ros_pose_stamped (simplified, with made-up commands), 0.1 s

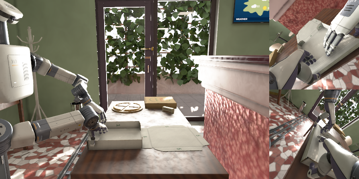R 502 -52 849, 2 11 -99, 4 99 11, 96, tips 16 16 107, 29 139 102, 8 137 116, -15 131 110, -34 117 93. L 478 107 883, -5 1 -100, -100 1 5, 41, tips 15 -19 124, 21 -75 125, 4 -75 125, -13 -76 122, -28 -78 109. Base. Camera 718 -921 1282, -1 98 -18, 100 1 -1
right_pose: {position: {x: 0.5021, y: -0.0519, z: 0.8490}, orientation: {x: 0.020, y: 0.998, z: 0.055, w: 0.006}}
right_gripper: {position: 0.0960}
right_thumb: {thumb_x: 0.0160, thumb_y: 0.0156, thumb_z: 0.1070}
right_index: {index_x: 0.0291, index_y: 0.1392, index_z: 0.1020}
right_middle: {middle_x: 0.0078, middle_y: 0.1367, middle_z: 0.1162}
right_ring: {ring_x: -0.0151, ring_y: 0.1308, ring_z: 0.1096}
right_little: {little_x: -0.0339, little_y: 0.1167, little_z: 0.0929}
left_pose: {position: {x: 0.4775, y: 0.1074, z: 0.8828}, orientation: {x: 0.702, y: -0.712, z: -0.018, w: 0.014}}
left_gripper: {position: 0.0411}
left_thumb: {thumb_x: 0.0150, thumb_y: -0.0188, thumb_z: 0.1243}
left_index: {index_x: 0.0209, index_y: -0.0749, index_z: 0.1252}
left_middle: {middle_x: 0.0039, middle_y: -0.0748, middle_z: 0.1253}
left_ring: {ring_x: -0.0126, ring_y: -0.0761, ring_z: 0.1218}
left_little: {little_x: -0.0277, little_y: -0.0781, little_z: 0.1095}
base: {forward: 0.0000, left: 0.0000, turn_left: 0.000}

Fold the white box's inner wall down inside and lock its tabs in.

right_pose: {position: {x: 0.5000, y: -0.0519, z: 0.8443}, orientation: {x: 0.018, y: 0.999, z: 0.049, w: 0.003}}
right_gripper: {position: 0.0927}
right_thumb: {thumb_x: 0.0159, thumb_y: 0.0168, thumb_z: 0.1063}
right_index: {index_x: 0.0292, index_y: 0.1391, index_z: 0.1021}
right_middle: {middle_x: 0.0088, middle_y: 0.1295, middle_z: 0.1206}
right_ring: {ring_x: -0.0152, ring_y: 0.1308, ring_z: 0.1095}
left_pose: {position: {x: 0.4766, y: 0.1073, z: 0.8807}, orientation: {x: 0.702, y: -0.712, z: -0.020, w: 0.017}}
left_gripper: {position: 0.0418}
left_thumb: {thumb_x: 0.0151, thumb_y: -0.0191, thumb_z: 0.1246}
left_index: {index_x: 0.0209, index_y: -0.0745, index_z: 0.1256}
left_middle: {middle_x: 0.0039, middle_y: -0.0746, middle_z: 0.1253}
left_ring: {ring_x: -0.0126, ring_y: -0.0767, ring_z: 0.1217}
left_little: {little_x: -0.0277, little_y: -0.0780, little_z: 0.1095}
